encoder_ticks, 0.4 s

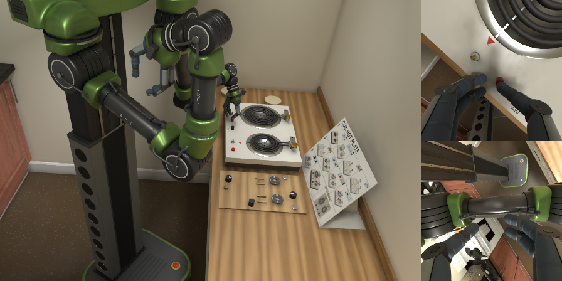R joints -1 61 118 -1 112 1, 302 -214 1598, -47 -1 -88, 88 0 -47, 40, tips 0 -29 145, 12 28 146, -12 28 146. L joints 91 8 86 36 -105 76, 135 637 960, -4 2 -100, 94 -33 -5, 15, tips 0 16 145, 12 -16 147, -12 -16 147. Torso joints 825. Base. Camera 830 -824 2049, -38 69 -62, 85 52 6
2034,2745,3396,2039,3327,2055,40,0,-29,145,12,28,146,-12,28,146,3078,2140,3023,2460,858,2915,15,0,16,145,12,-16,147,-12,-16,147,825,0,0,2048

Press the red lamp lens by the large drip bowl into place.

2028,2748,3396,2033,3325,2056,40,0,-29,145,12,28,146,-12,28,146,3078,2143,2976,2450,893,2890,17,0,18,146,12,-15,147,-12,-16,147,824,0,0,2048
